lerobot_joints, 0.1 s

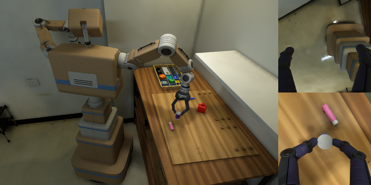R joints 32 137 -93 108 -51 23 -6, -98 -621 89, -31 8 -95, 30 95 -2, 27, tips 0 -22 146, 0 22 146. L joints 127 44 -102 130 -83 26 -94, 306 270 165, 0 0 -100, 0 -100 0, 126, tips 0 75 146, 0 -74 147. Torso joints 417. Base. Camera -973 -532 882, 78 15 -60, 20 -98 1
{"right_j1.pos": 31.8, "right_j2.pos": 136.8, "right_j3.pos": -92.6, "right_j4.pos": 108.1, "right_j5.pos": -50.7, "right_j6.pos": 22.7, "right_j7.pos": -6.3, "right_grip.pos": 21, "right_thumb_x.pos": 0.0, "right_thumb_y.pos": -21.6, "right_thumb_z.pos": 145.7, "right_index_x.pos": 0.0, "right_index_y.pos": 21.8, "right_index_z.pos": 146.3, "left_j1.pos": 126.6, "left_j2.pos": 43.9, "left_j3.pos": -102.0, "left_j4.pos": 130.4, "left_j5.pos": -83.3, "left_j6.pos": 26.1, "left_j7.pos": -94.3, "left_grip.pos": 100, "left_thumb_x.pos": 0.0, "left_thumb_y.pos": 74.6, "left_thumb_z.pos": 146.0, "left_index_x.pos": 0.0, "left_index_y.pos": -74.0, "left_index_z.pos": 146.6, "t1.pos": 416.6, "forward.pos": 0.0, "left.pos": 0.0, "turn_left.pos": 0.0}

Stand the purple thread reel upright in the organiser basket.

{"right_j1.pos": 27.0, "right_j2.pos": 133.7, "right_j3.pos": -79.5, "right_j4.pos": 112.0, "right_j5.pos": -54.7, "right_j6.pos": 22.3, "right_j7.pos": 0.5, "right_grip.pos": 10, "right_thumb_x.pos": 0.0, "right_thumb_y.pos": -12.9, "right_thumb_z.pos": 142.9, "right_index_x.pos": 0.0, "right_index_y.pos": 9.4, "right_index_z.pos": 142.3, "left_j1.pos": 126.6, "left_j2.pos": 44.0, "left_j3.pos": -102.0, "left_j4.pos": 130.5, "left_j5.pos": -83.3, "left_j6.pos": 26.2, "left_j7.pos": -94.4, "left_grip.pos": 100, "left_thumb_x.pos": 0.0, "left_thumb_y.pos": 74.6, "left_thumb_z.pos": 146.0, "left_index_x.pos": 0.0, "left_index_y.pos": -74.0, "left_index_z.pos": 146.6, "t1.pos": 416.5, "forward.pos": 0.1, "left.pos": 0.0, "turn_left.pos": 0.0}
